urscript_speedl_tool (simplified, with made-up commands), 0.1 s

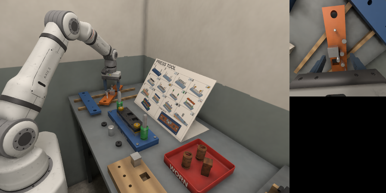R -193 434 971, 0 100 1, -98 0 19, 74. Base. Camera 490, 2 44 90, 100 -4 0

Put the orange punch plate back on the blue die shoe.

speedl(in_tool([0.007, 0.005, 0.068, 0.00, 0.00, 0.00]), a=5)
rq_move(83)
set_base([0.000, 0.000, 0.00])
